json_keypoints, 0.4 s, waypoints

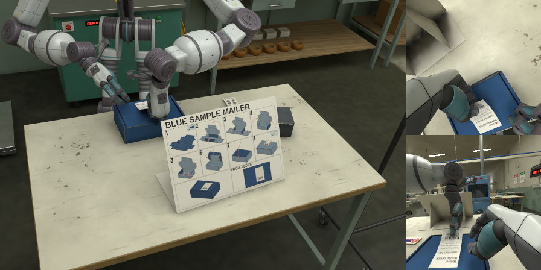R 552 72 132, 17 68 -72, 93 12 33, 11, tips 21 42 153, 30 74 155, 6 74 154. L 586 178 114, -70 -27 -67, -56 -38 74, 0, tips 21 -48 153, 30 -63 155, 6 -66 153. Base. Camera 1859 287 1019, -78 6 -62, 1 100 8
{"right": {"points": [532.3, -9.5, 217.7, 537.6, 69.8, 126.5, 566.8, 73.7, 136.9], "thumb": [21.3, 42.2, 153.0], "index": [29.8, 73.9, 154.7], "middle": [5.7, 73.7, 154.3]}, "left": {"points": [669.7, 210.9, 193.8, 580.7, 174.4, 121.3, 591.9, 182.0, 106.6], "thumb": [21.1, -47.7, 152.8], "index": [29.9, -63.1, 154.6], "middle": [5.6, -66.3, 153.3]}, "base": [0.0, 0.0, 0.000]}

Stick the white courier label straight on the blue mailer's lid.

{"right": {"points": [508.3, 60.7, 217.7, 513.3, 140.1, 126.6, 542.5, 144.0, 136.8], "thumb": [21.5, 42.3, 153.1], "index": [29.7, 73.5, 154.9], "middle": [5.7, 74.4, 154.6]}, "left": {"points": [669.1, 210.9, 193.0, 580.1, 174.4, 120.5, 591.3, 181.9, 105.8], "thumb": [22.3, -55.6, 150.5], "index": [29.7, -58.5, 152.2], "middle": [6.0, -64.2, 152.9]}, "base": [-0.6, -0.3, 0.000]}
